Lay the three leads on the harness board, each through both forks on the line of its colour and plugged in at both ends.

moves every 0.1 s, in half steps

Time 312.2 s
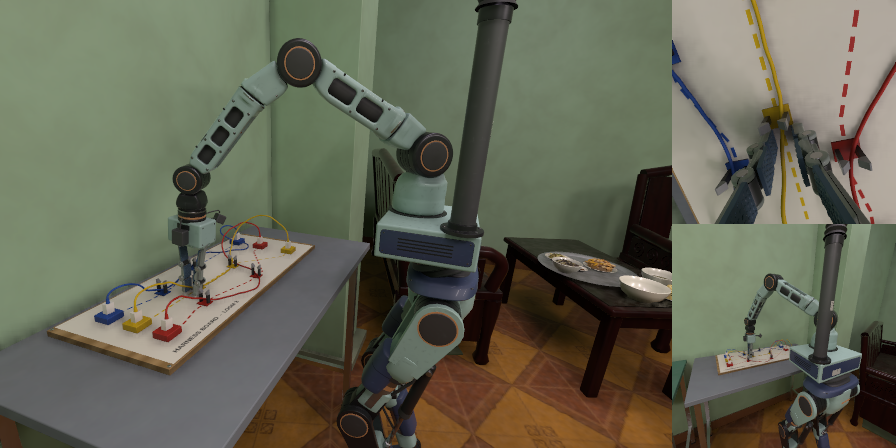C516 R414607452492600502594509468021e481473452

R500484498500500500540
R500464498500500500540
R500442500500500500540
R504428499502500500540
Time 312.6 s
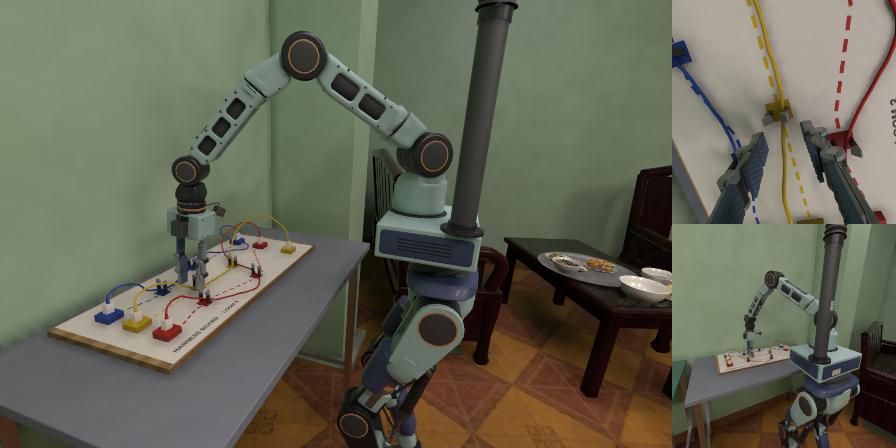C516 R414600452492600502594509468049e484469452

R507410496502500500540
R513396493500500500540
R517390492500500502540
R516388488501500504540
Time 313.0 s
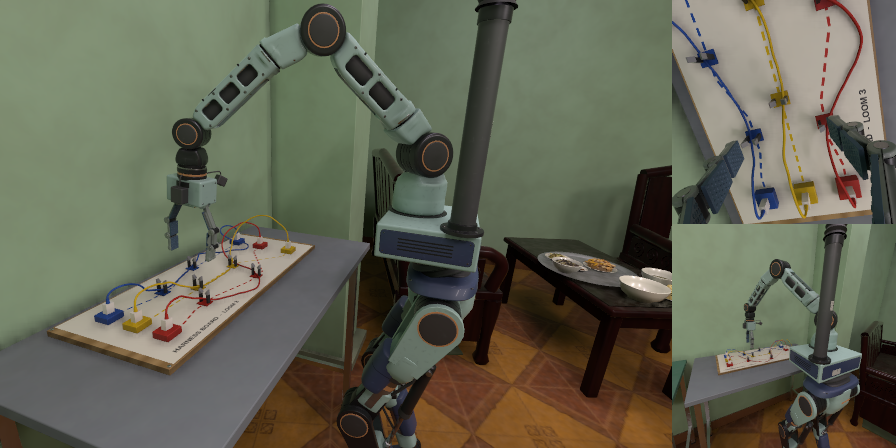C516 R416578451490599503594510468105e494456451

R511400483503500505533
R504418481503502505500
R500440480503502505500
R497458484503500505500
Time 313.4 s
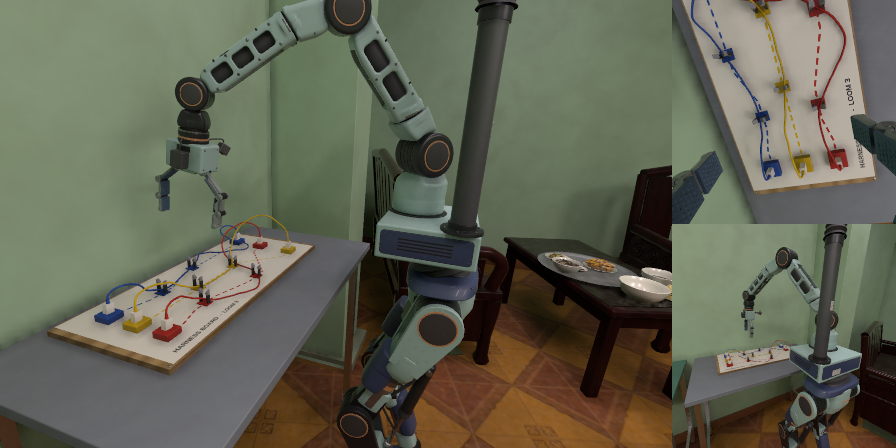C516 R418559447486599505594515468138e505447450

R498480492
hold
R498500500
hold
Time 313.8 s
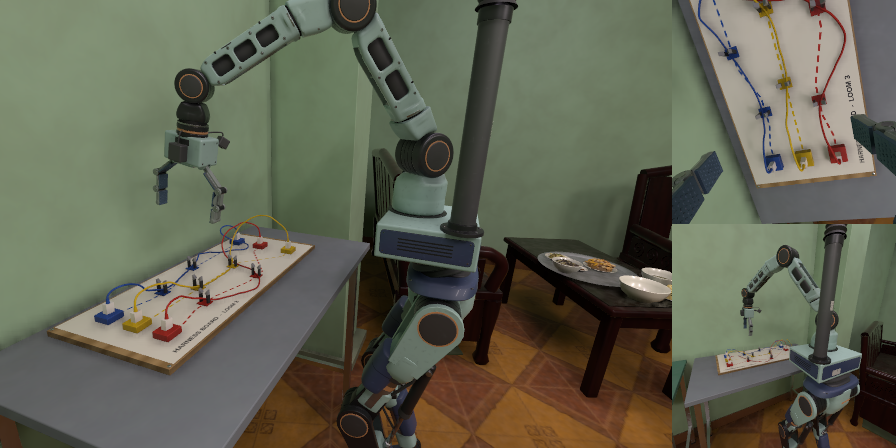C516 R418557446484599506593517468138e506446450

hold
hold
hold
hold
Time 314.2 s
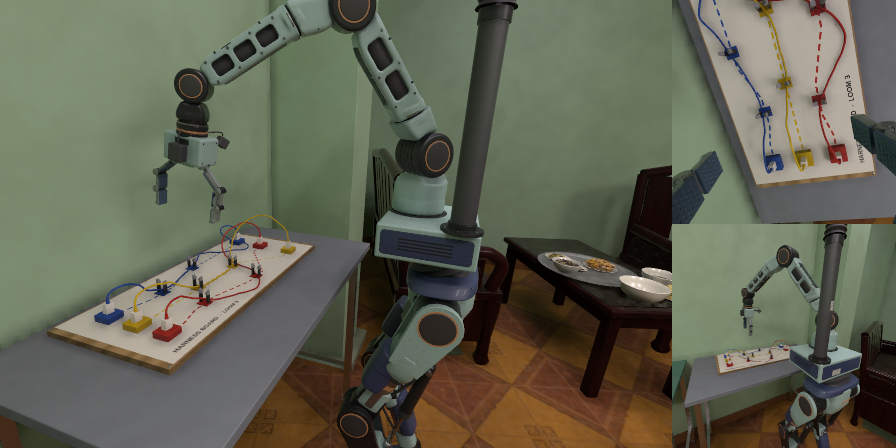C516 R418557446485599506593517468138e506446450

hold
hold
hold
hold
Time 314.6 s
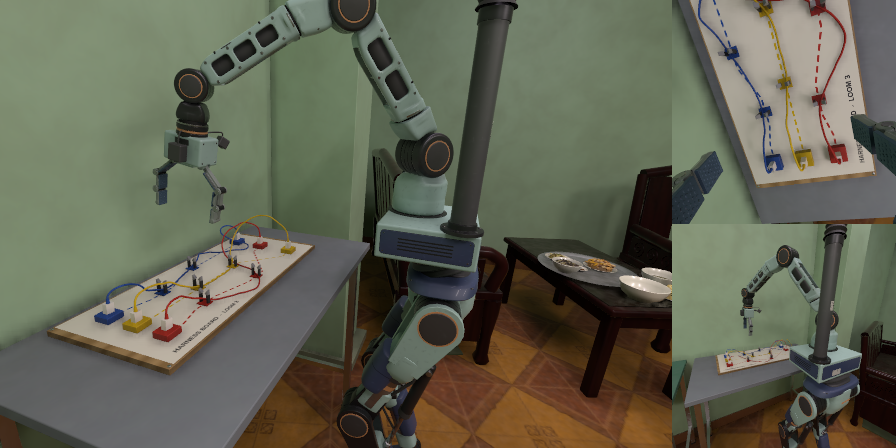C516 R418557446485599506593517468138e506446450

done
